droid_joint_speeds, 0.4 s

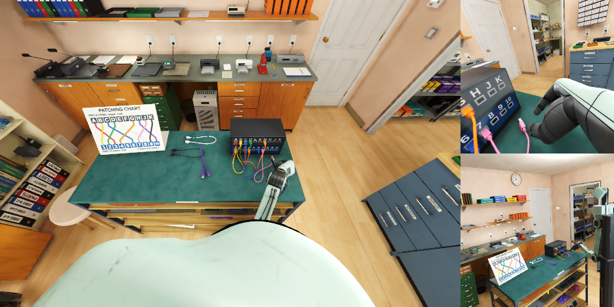R joints -3 2 104 -7 -51 68, 684 51 926, 52 48 -71, 68 -73 0, 10, tips 20 36 149, 21 77 150, 8 53 89, -13 49 80. Torso joints 703. Base. Head 30 52. Camera 95 37 1676, 53 31 -79, 50 -87 0

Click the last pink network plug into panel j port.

[-0.24, 0.09, -0.15, -0.63, -0.15, 0.82, 0.90, 0.000, 0.000, 0.000, 0.000, 0.000, 0.000, 0.000, 0.000, 0.000, 0.000, 0.000, 0.000, 0.000, 0.000, 0.000, 0.000, 0.00, 0.00]
